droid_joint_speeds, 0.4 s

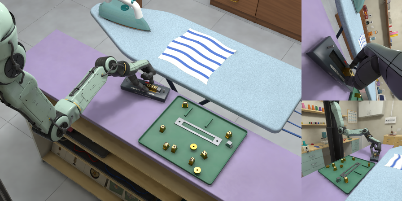R joints -31 9 84 -32 -50 -3, 636 216 49, 37 -42 -83, 82 57 8, 17, tips 19 30 148, 20 80 150, 8 52 86, -13 50 76. Torso joints 762. Camera 43 -875 1408, 31 57 -76, 87 -49 -1

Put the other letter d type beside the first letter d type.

[0.20, -0.23, 0.53, 0.30, 0.06, -0.30, 0.87, 0.002, 0.007, 0.002, 0.000, 0.000, 0.000, 0.000, 0.002, 0.003, 0.000, -0.001, 0.003, 0.000]
